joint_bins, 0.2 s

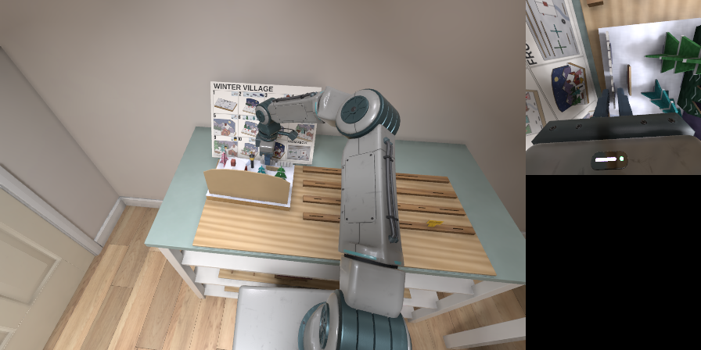R joints 10 62 46 79 -48 59 -38, 649 167 860, 0 0 -100, -99 11 0, 14. Torso joints 535. Base. Camera 1 154 1542, 64 3 -77, 5 -100 0

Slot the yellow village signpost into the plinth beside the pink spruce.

136 117 132 135 133 132 124 33 128 128 128 128
